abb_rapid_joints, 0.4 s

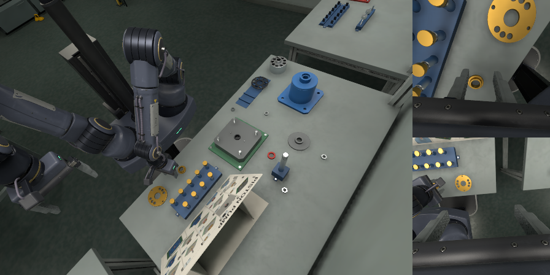R joints 7 -12 7 97 -19 94 -2, 302 -320 1201, 0 0 -100, 0 -100 0, 110. L joints -50 55 2 107 -24 36 4, 296 -115 873, 1 -2 -100, -94 -35 0, 40. Torso joints 539. Base. Camera 733 -143 1649, -46 28 -84, 74 65 -19
T_ROB_R: MoveAbsJ [7.5,-12.1,6.7,97.4,-18.7,94.1,-2.3], vmax, fine, tool0;
T_ROB_R: g_MoveTo 110.0;
T_ROB_L: MoveAbsJ [-49.7,54.6,2.4,106.6,-24.2,36.1,3.8], vmax, fine, tool0;
T_ROB_L: g_MoveTo 40.3;
Set_torso [538.5];
Set_base [0.0,0.0,0.0];

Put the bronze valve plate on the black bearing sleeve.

T_ROB_R: MoveAbsJ [7.5,-12.1,6.8,97.4,-18.7,94.1,-2.2], vmax, fine, tool0;
T_ROB_L: MoveAbsJ [-56.8,65.0,3.0,90.7,-19.3,43.3,12.7], vmax, fine, tool0;
T_ROB_L: g_MoveTo 80.3;
Set_base [0.0,-0.1,0.0];
